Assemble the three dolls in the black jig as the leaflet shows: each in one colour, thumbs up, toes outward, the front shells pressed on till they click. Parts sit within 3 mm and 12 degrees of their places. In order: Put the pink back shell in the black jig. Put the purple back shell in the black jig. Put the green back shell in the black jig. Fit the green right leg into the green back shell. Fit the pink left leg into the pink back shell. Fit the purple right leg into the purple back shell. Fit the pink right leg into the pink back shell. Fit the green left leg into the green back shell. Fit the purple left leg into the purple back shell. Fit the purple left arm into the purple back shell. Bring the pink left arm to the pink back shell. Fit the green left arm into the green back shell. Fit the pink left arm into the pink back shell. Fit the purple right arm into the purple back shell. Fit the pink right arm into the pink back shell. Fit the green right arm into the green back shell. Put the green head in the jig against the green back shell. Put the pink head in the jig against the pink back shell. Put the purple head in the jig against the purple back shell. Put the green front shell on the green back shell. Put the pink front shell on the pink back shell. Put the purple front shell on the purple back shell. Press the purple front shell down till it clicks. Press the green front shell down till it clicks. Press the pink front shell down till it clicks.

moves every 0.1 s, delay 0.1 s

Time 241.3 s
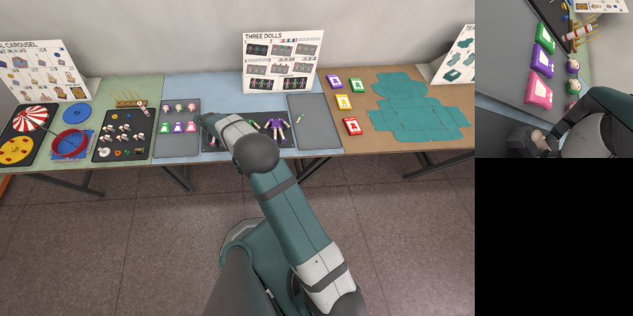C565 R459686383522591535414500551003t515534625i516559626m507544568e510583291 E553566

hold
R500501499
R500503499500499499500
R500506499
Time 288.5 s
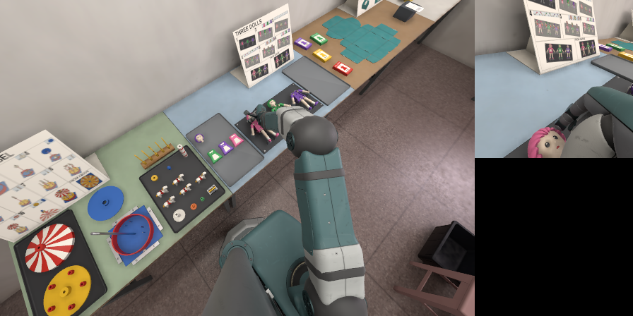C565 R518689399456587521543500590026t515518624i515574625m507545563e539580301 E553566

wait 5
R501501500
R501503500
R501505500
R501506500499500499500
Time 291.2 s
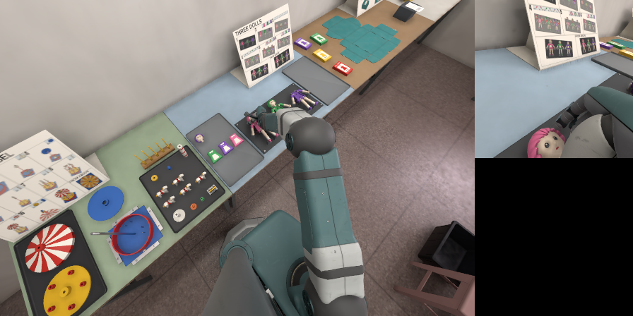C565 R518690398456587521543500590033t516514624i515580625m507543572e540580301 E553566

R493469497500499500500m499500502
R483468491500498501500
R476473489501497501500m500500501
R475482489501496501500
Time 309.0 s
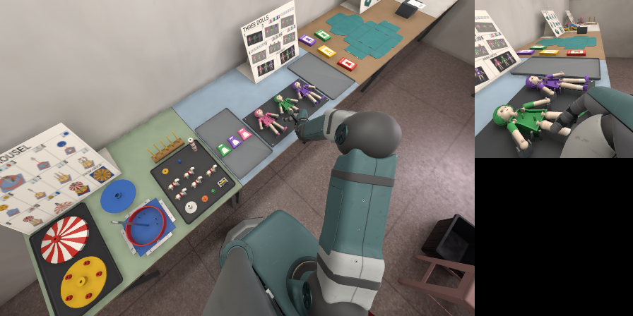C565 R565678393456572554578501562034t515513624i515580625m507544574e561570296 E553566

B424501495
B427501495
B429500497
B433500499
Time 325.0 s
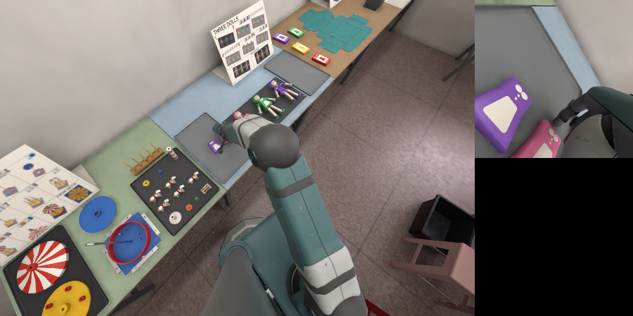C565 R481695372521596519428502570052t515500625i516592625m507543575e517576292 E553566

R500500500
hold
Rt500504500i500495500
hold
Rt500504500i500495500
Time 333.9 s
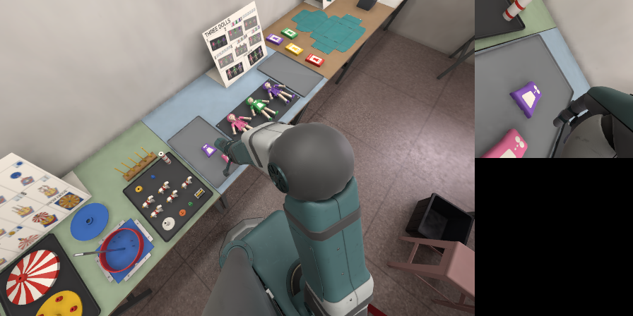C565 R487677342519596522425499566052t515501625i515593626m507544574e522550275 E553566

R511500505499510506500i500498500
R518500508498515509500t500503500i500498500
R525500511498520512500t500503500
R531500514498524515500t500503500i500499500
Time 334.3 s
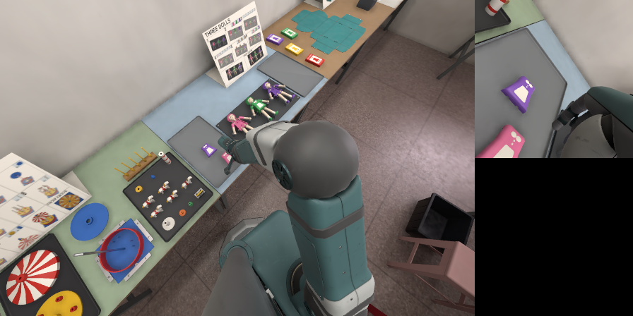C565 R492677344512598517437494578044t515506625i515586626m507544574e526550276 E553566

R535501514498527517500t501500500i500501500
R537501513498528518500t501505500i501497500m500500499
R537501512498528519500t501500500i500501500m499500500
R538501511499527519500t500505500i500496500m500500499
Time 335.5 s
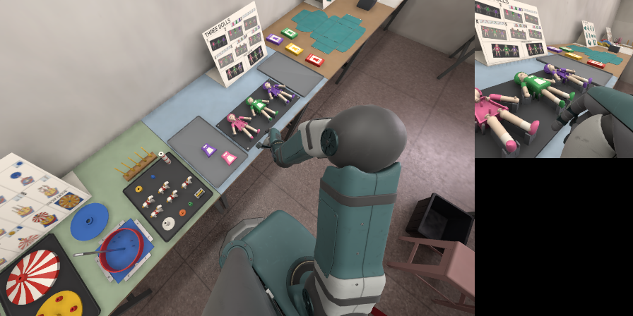C565 R533678359455582534552494585040t515509625i515585626m506544575e547555286 E553566

R527501503503515513500
R520500502502511509500
R512500501501506505500
R505501500501503502500
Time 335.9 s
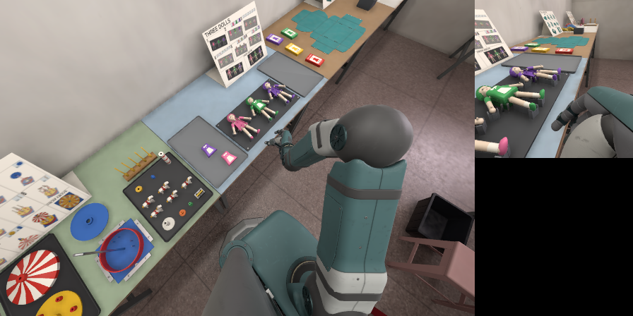C565 R542678360449573547569501573040t515509625i515585626m506544575e551557288 E553566

hold
R501500500500500500500
hold
hold
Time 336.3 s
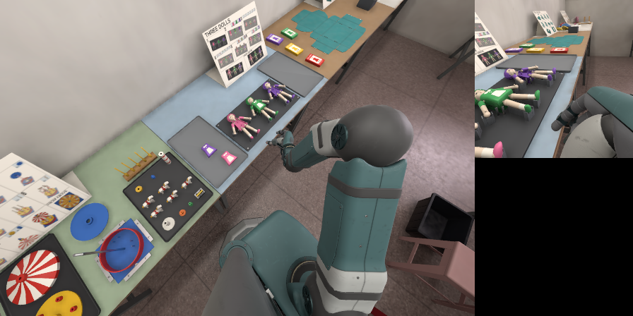C565 R543678360449572548570502572040t515509625i515585626m506544575e551558288 E553566

B497500499
B487500498
B473500496
B459500495
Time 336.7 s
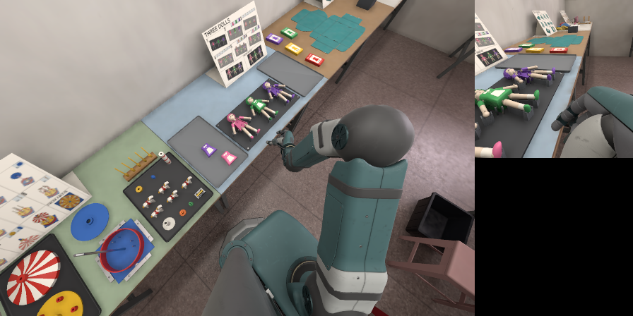C565 R543678360449572547570502572040t515509625i515585626m506544575e549558286 E553566

B448500494
B440500492
B435500490
B434501489
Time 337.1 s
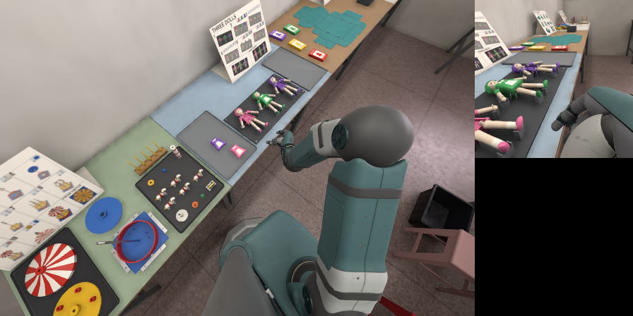C565 R543678360449572547570502572040t515509625i515585626m506544575e548558286 E553566

B437501489
B444500491
B453500494
B466500494
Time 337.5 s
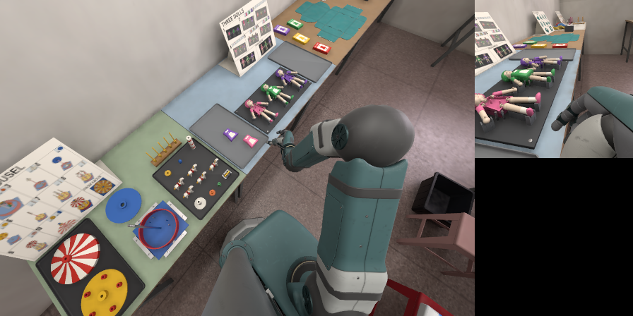C565 R543678360449572548570502572040t515509625i515585626m506544575e550558287 E553566

B480500495
hold
hold
hold
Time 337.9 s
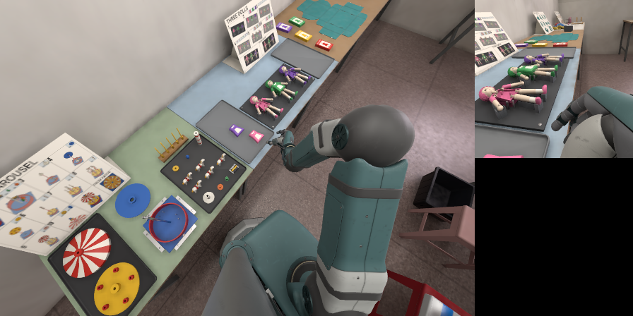C565 R543678360449572548570502572040t515509625i515585626m506544575e551558288 E553566

hold
hold
hold
R495503504500499500500
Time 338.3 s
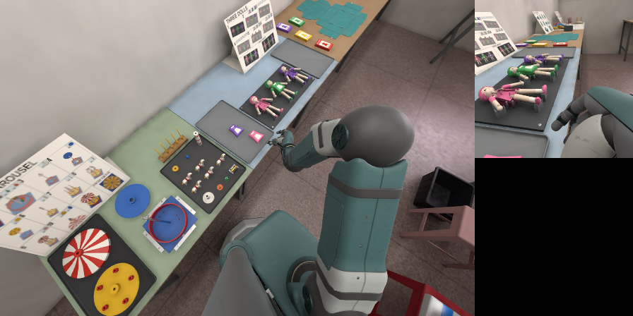C565 R543678360449572547570502572040t515509625i515585626m506544575e551558288 E553566

R488506510500498500500
R479510517500496500500
R472514522500494500500
R469516523500494500500
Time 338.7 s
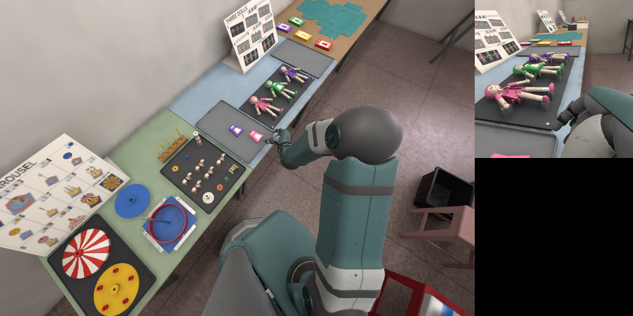C565 R537681365447572545567502575040t515509625i515585626m506544575e547562292 E553566

R472518520500495500500
R481519512500496500500
R490520506
R497519502
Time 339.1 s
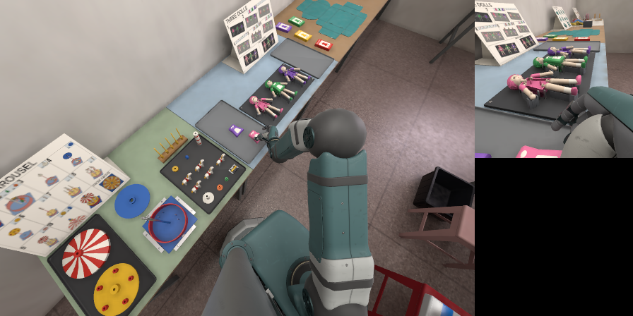C565 R527689372445572541561502579040t515509625i515585626m506544575e543571296 E553566

R500518500
R501513499
R501508500
hold
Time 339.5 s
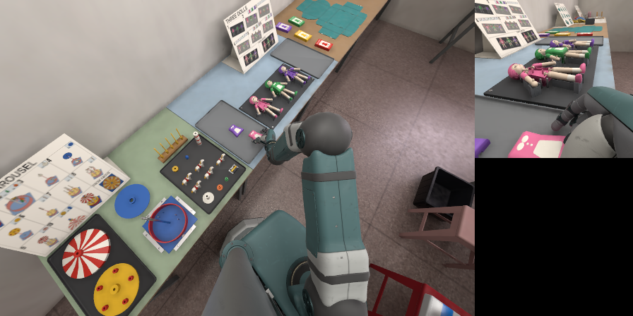C565 R527695372444572541561502579040t515509625i515585626m506544575e543575299 E553566

hold
hold
Rt500504500i500495500
hold
hold
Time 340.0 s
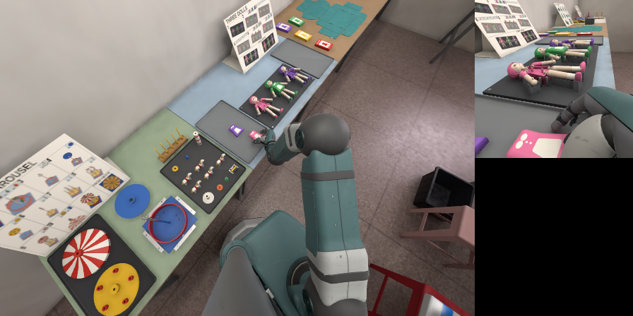C565 R527696372444572541561502579036t515511625i516581626m506544575e543576299 E553566

Rt500503500i500495500
Rt500503500i500495500
Rt500503500i500495500
Rt500499500i499500500
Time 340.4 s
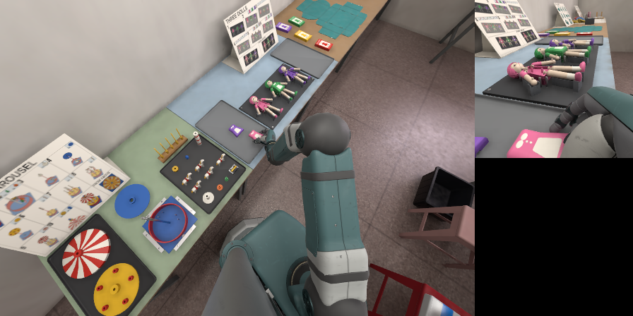C565 R527696372444572541561502579032t515513625i515577626m506544575e543576299 E553566

Rt500504499i500496499m500500499
Rt500509499i500491499m500500497
Rt500514498i501487498
Rm500500497
Rt500514498i501486498m500500497
Rt501514498m500500497
R500497500m500500497
R500491500m500500497
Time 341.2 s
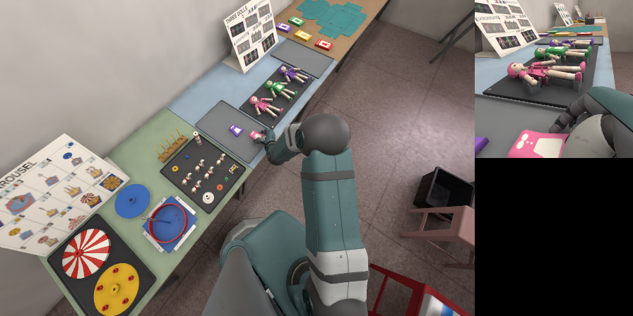C565 R527695372444572541561502579029t515516624i515575626m506544569e543575299 E553566

R500480500
R502471503m500500497
R510468512500502500500
R518471522500504500500m500500497
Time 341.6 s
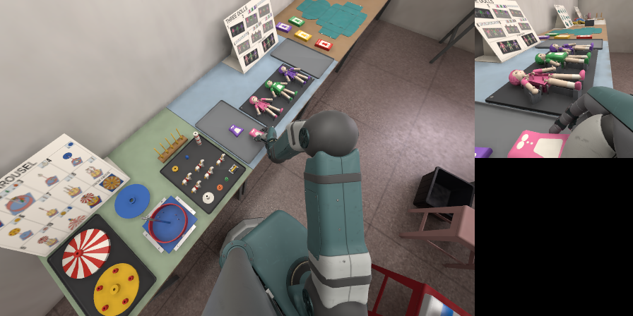C565 R527688373445572542561502579029t515516624i515575626m506544566e543570296 E553566

R527477532500505500500
R534481537500506500500
R539484539500507500500t500514498m500501499
R542485539500507500500
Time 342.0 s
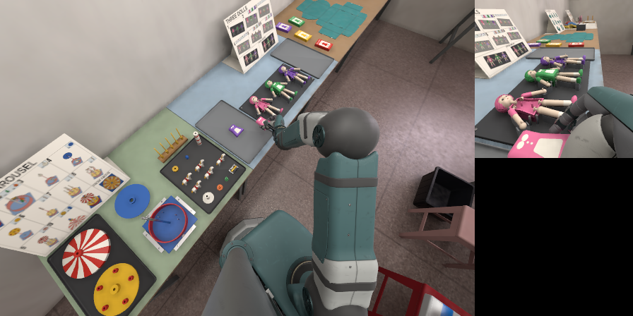C565 R539678387448572546567502574029t515516624i515575626m506544563e550566294 E553566

R543485537500507500500
R543485534500507500500
R537488527501506500500
R528491518501504500500
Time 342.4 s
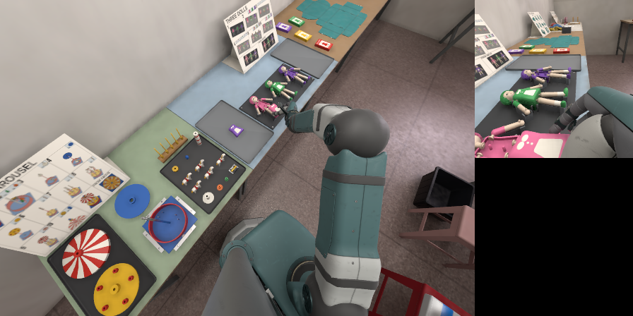C565 R555672402452572550574503567029t515516624i515575626m506545563e556570296 E553566

R515495509
hold
R502500500
hold
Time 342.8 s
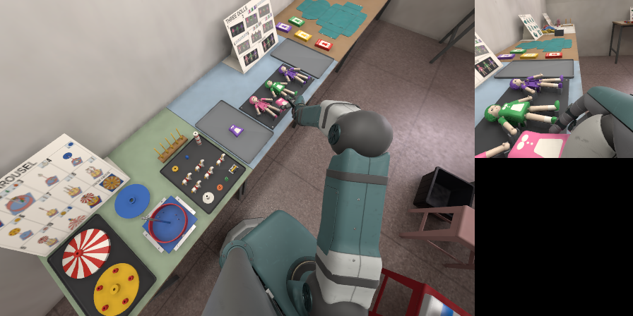C565 R560670405454572552576502565029t515516624i515575626m506545563e558571297 E553566

R501500499500500500500 B500500502
B504500510
B511500527
R499500501 B519501545
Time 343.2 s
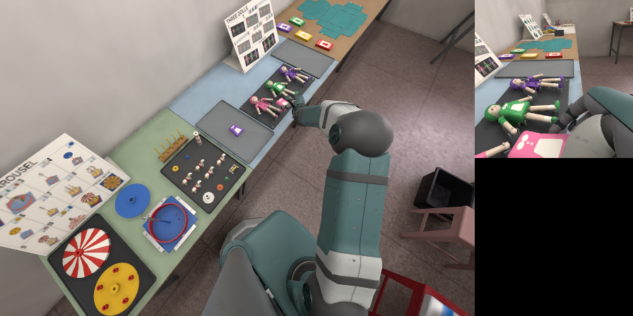C565 R561670405454572552576502565029t515516624i515575626m506545563e558571298 E553566

R499501501 B525501560
B528502566
R500500500 B528502566
B526501560
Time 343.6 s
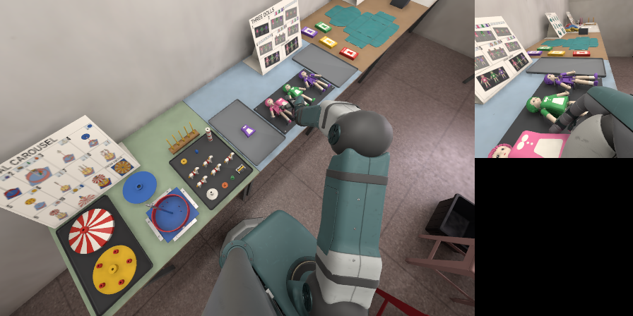C565 R560670405454572552576502565029t515516624i515575626m506545563e557571298 E553566

B520501546
B513500530
R500499499
R501499499
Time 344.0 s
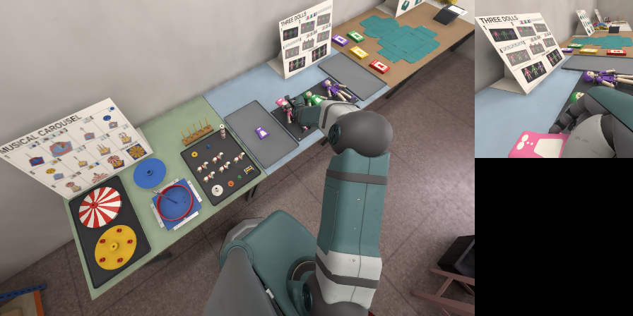C565 R560670405454572552576502565029t515516624i515575626m506545563e558571297 E553566

hold
hold
hold
hold
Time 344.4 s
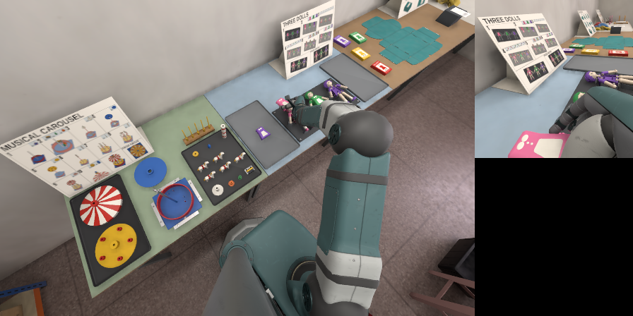C565 R560670405454572552576502565029t515516624i515575626m506545563e558571297 E553566

R508502499500501500500
R517504499501503500500
R530508497501504500500
R540511496501506499500
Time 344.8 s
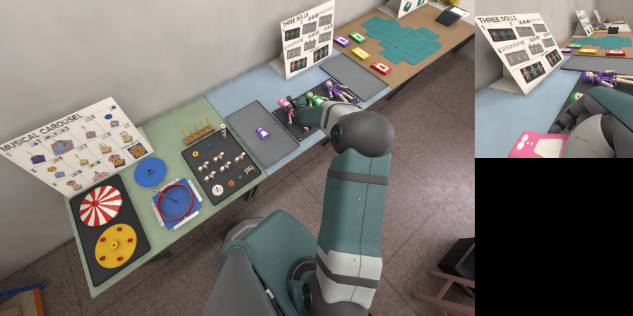C565 R565671405455572553577502563029t515516624i515575626m506545563e561572297 E553566

R542514495501506499500
R537516495502506499500
R525518496
R513520497
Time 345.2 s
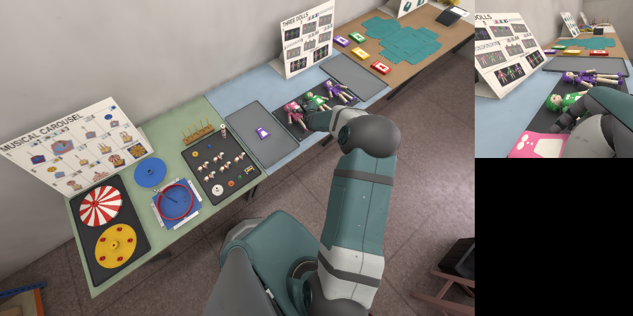C565 R580677404460571558582500557029t515516624i515575626m506545563e567577298 E553566

R506517499500501500500
R503513499
hold
R501502500
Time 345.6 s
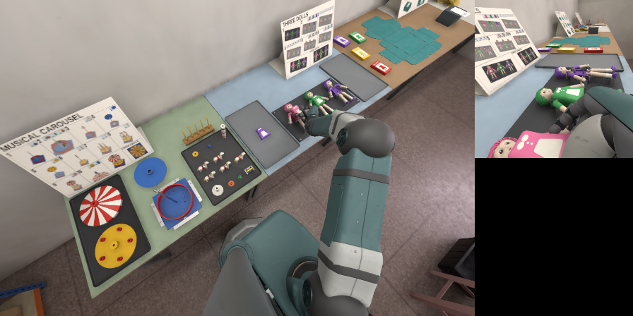C565 R582684403461571558583500556029t515516624i515575626m506545563e568581300 E553566

R500500500
hold
hold
hold
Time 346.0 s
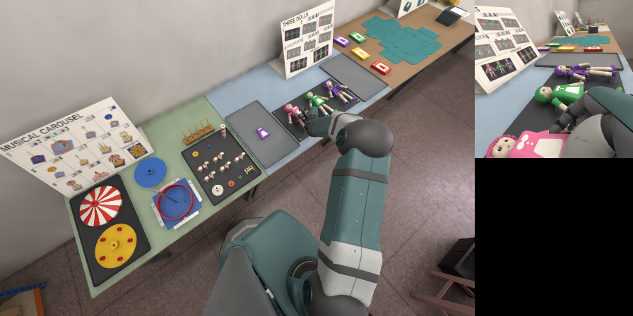C565 R582684403461571559583499556029t515516624i515575626m506545563e568581300 E553566

R500501500
R500503501
R500506501499500500500
R500508500
R500507499499500501500
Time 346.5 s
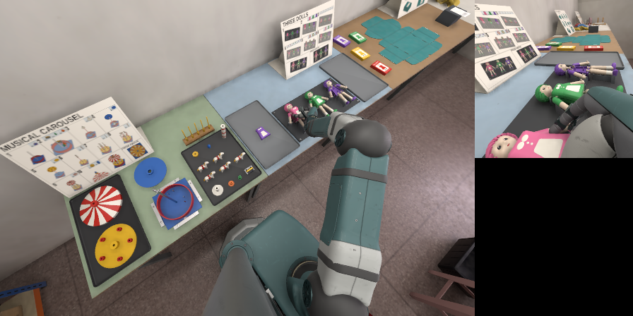C565 R582686404461571558583500556029t515516624i515575626m506545563e568583300 E553566

R500504500
Rt502513498
R501500500500500500500
hold
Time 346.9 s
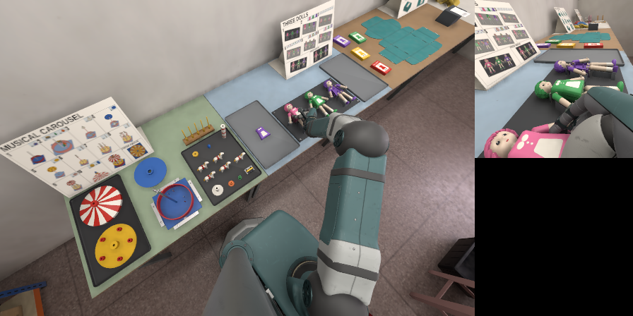C565 R582687404460571558583501556029t515516624i515575626m506545563e568584301 E553566

hold
R500500500
Rt500510499i501490498
Rt500503500i500496500
Rt500499500i500501500
Rt500497500i500503500
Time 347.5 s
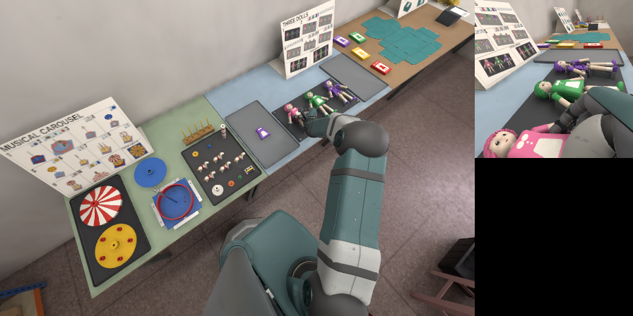C565 R582687404461571558583501556031t515514624i515576626m506545563e568584301 E553566

Rt500496500i500504500
hold
Rt500499500i500504500m500499502
Rt500501500i500502500m500499506
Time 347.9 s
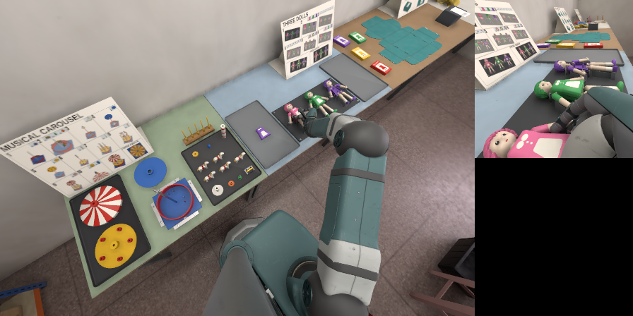C565 R582687404461572558583501556036t515511624i515580626m506545563e568584301 E553566

hold
R500496500m500500506
R500491500m500500506
R501482499
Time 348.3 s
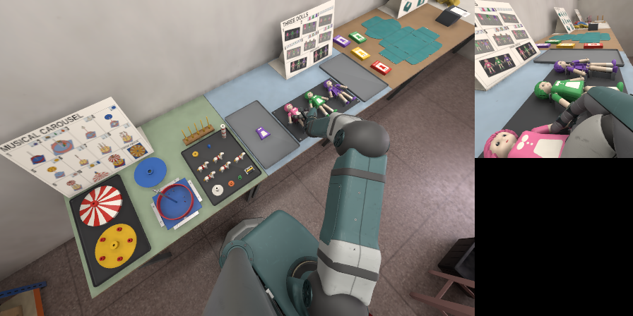C565 R582686404461571558583501556035t515512624i515581626m506544571e568582300 E553566

R503475499m500500503
R513475498499501499500
R525482497498503499500
R538493496496504499500
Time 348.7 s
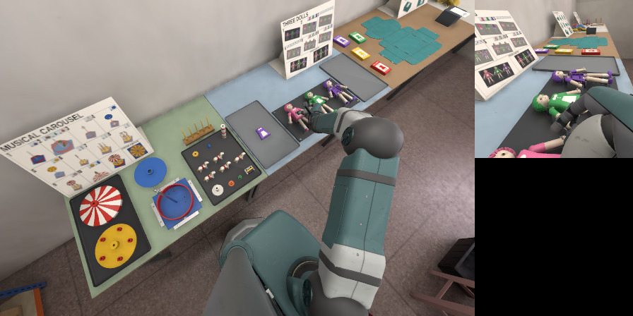C565 R588677403462572558584501554035t515512624i515581626m506544574e570576297 E553566

R546501495496505498500
R540505494496504498500
R530504494497503499500
R516502496
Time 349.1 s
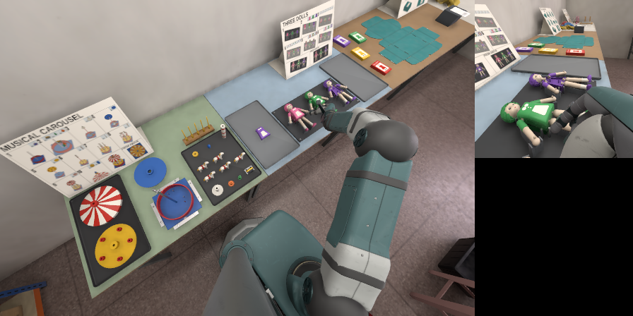C565 R603678401467576556587502549035t515512624i515581626m506544574e576578296 E553566

hold
hold
hold
hold
B494500501
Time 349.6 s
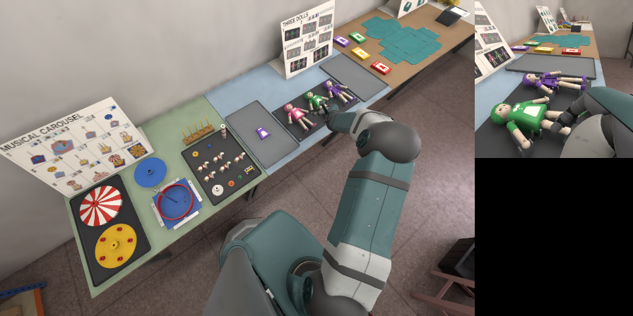C565 R605678401467577556587502549035t515512624i515581626m506544574e576578296 E553566

B482500502
R499499499 B468500501
B456500498
B447501498
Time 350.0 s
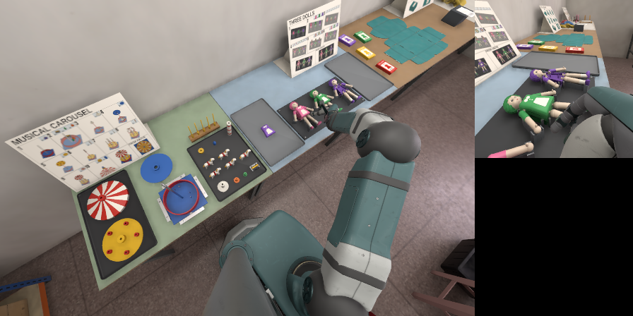C565 R605678401467577555587502549035t515512624i515581626m506544574e576578296 E553566

B439501500
B434501502
B432500504
B433500505
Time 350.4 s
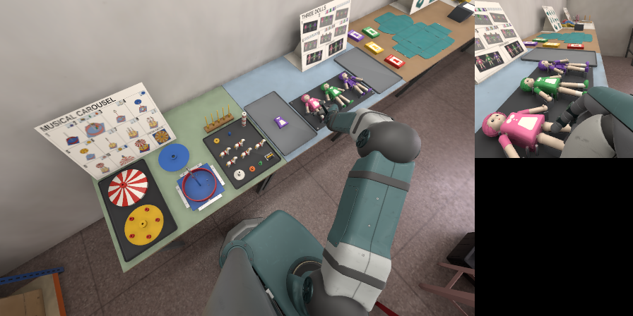C565 R605678401468577556587502549035t515512624i515581626m506544574e577578296 E553566

B436500504
B444500503
B453500503
B464500503
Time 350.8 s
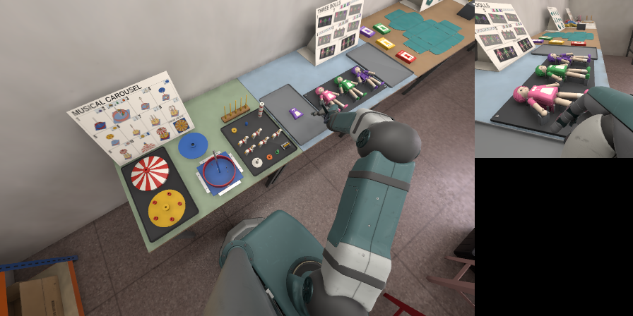C565 R605678401468577556587501549035t515512624i515581626m506544574e577578296 E553566

B476501501
hold
hold
hold
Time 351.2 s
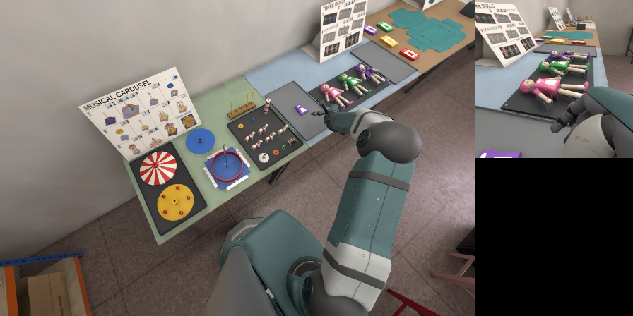C565 R605678401468577556587502549035t515512624i515581626m506544574e577578296 E553566

hold
hold
hold
hold
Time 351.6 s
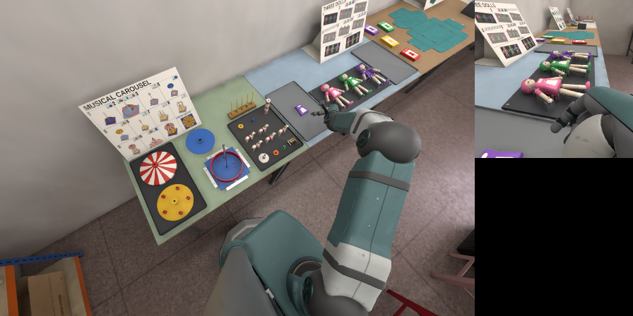C565 R605678401468577556587502549035t515512624i515581626m506544574e576578296 E553566

hold
hold
R497502506500499500500t499497500i500503500 B500500500
R492506513500498500500
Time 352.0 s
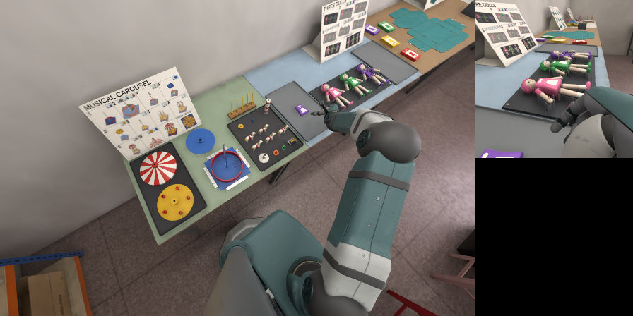C565 R604678401467577555587502549036t515512624i515582626m506544574e576578296 E553566

R485511523500497500500t500498500
R480514529500496500500
R478516531501496500500
R480517527501496500500
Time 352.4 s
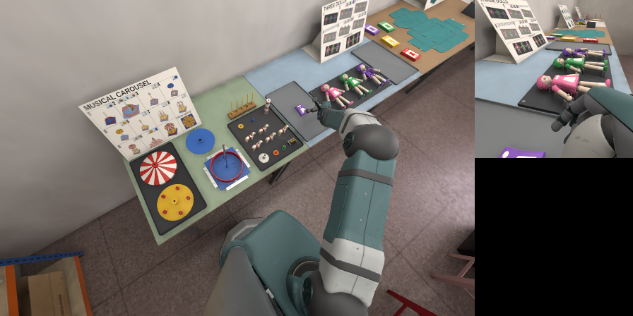C565 R597684412464577554584502554039t515510624i515584626m506544574e573589301 E553566

R487519518
R494520509
R498520502
R499517500500500500500
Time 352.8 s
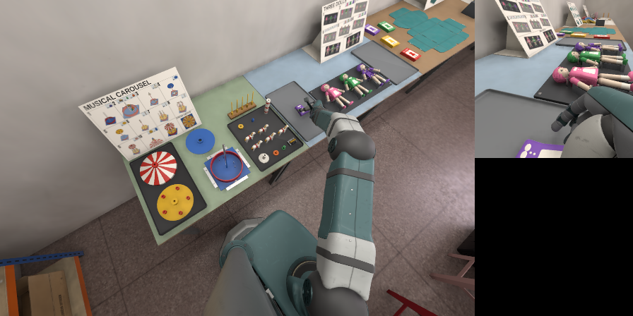C565 R593692417463576553583502556039t515510624i515584626m506544574e572599303 E553566

R500512500
R500508500
hold
R500501500
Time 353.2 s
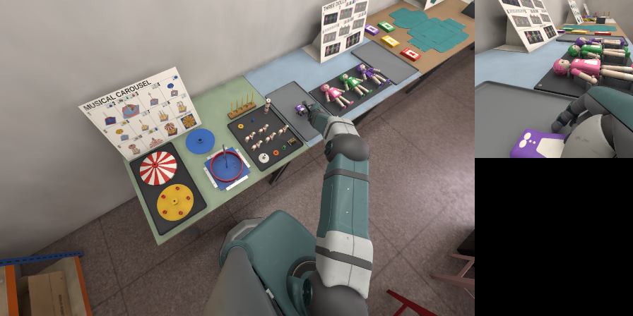C565 R593695417463576553583502556039t515510624i515584626m506544574e572603304 E553566

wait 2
Rt500505500i500496500
hold
Rt500505500
Rt500504500i500496500
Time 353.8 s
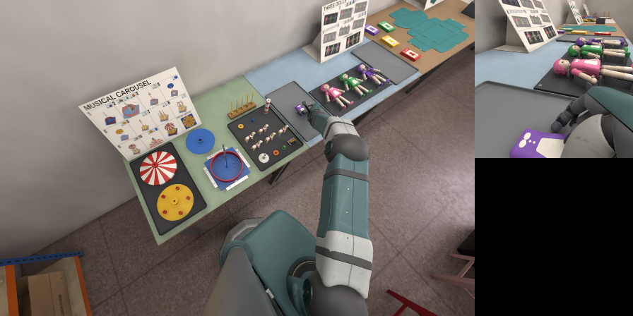C565 R593695417463576553583502556034t515514624i515581626m506544574e572603304 E553566

Rt500503500i500495500
Rt500503500
Rt500504500i500495500
Rt500502500
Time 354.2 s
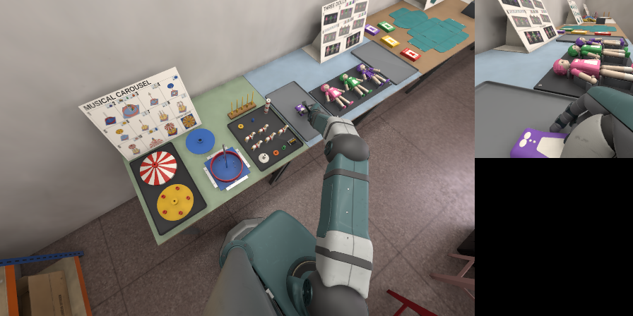C565 R593695417463576553583502556028t515517625i515577626m506544574e572603304 E553566

Rt500506499i500492499m500500498
Rt501511498i501487498m500500497
Rt501513498i501487498m500500497
Rt501514498i501485498m500500497
R500498500m500500497
R500495500m500500497
R500486500i501486497m500500497
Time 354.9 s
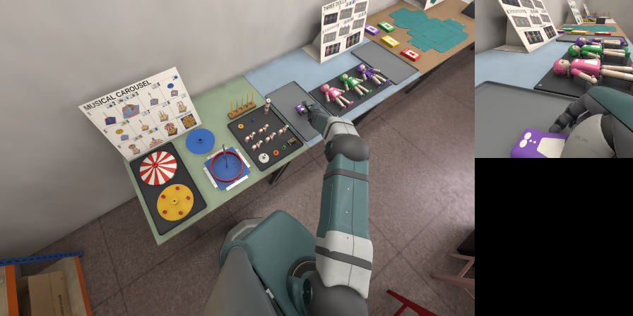C565 R593695417463576553583502556027t515518624i515576626m506544569e572602304 E553566

R499475500
R492467501500499500500m500500497
R481463502500497500500
R469464503500495500500m500500497
